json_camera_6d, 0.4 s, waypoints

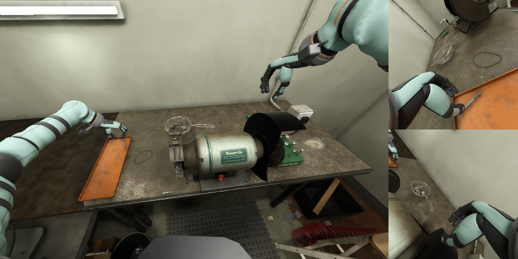R 218 -107 373, 0 73 68, -27 -66 70, 28, tips 12 19 104, 18 60 105, 3 60 106. L -385 38 667, -2 75 67, -87 31 -38, 25, tips 12 -21 104, 18 -58 105, 4 -58 105. Base. Head 2 40. Camera 550, 0 -73 -68
{"right": {"position": [0.218, -0.107, 0.373], "rotation": [-0.963, 0.181, -0.200, -0.269, -0.656, 0.705], "gripper": 0.028, "thumb": [0.012, 0.019, 0.104], "index": [0.018, 0.060, 0.105], "middle": [0.003, 0.060, 0.106]}, "left": {"position": [-0.385, 0.038, 0.667], "rotation": [0.488, 0.589, -0.645, -0.873, 0.312, -0.376], "gripper": 0.025, "thumb": [0.012, -0.021, 0.104], "index": [0.018, -0.058, 0.105], "middle": [0.004, -0.058, 0.105]}, "base": [0.000, 0.000, 0.000], "head": [0.031, 0.699]}

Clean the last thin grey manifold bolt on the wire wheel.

{"right": {"position": [0.219, -0.107, 0.373], "rotation": [-0.963, 0.181, -0.199, -0.269, -0.656, 0.705], "gripper": 0.028, "thumb": [0.012, 0.019, 0.104], "index": [0.018, 0.060, 0.105], "middle": [0.003, 0.060, 0.106]}, "left": {"position": [-0.385, 0.042, 0.671], "rotation": [0.488, 0.589, -0.645, -0.873, 0.312, -0.376], "gripper": 0.019, "thumb": [0.012, -0.024, 0.104], "index": [0.018, -0.054, 0.105], "middle": [0.004, -0.056, 0.105]}, "base": [0.000, 0.000, 0.000], "head": [0.030, 0.699]}
